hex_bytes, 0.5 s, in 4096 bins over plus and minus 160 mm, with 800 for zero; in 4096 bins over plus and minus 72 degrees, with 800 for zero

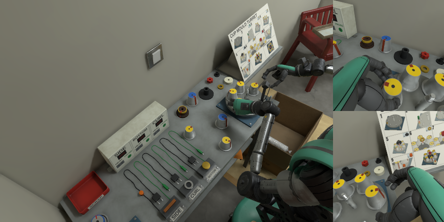R 449 871 854, -68 71 -20, -27 1 96, 57, tips 15 11 125, 24 82 125, 6 83 125, -10 40 66, -21 39 59. L 280 909 754, 10 73 67, 99 0 -14, 36, tips 16 -17 125, 24 -67 125, 6 -69 125, -10 -43 56, -22 -42 51. Base. Camera 1000, -8 78 62, 100 10 0

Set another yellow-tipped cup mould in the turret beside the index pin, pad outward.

80080080080080080064D8008008008008008008008008008008008008008008008C27FD7307E480182081E7F08B880F80E75680F7FD76581180580680F7FB80D80E800800800
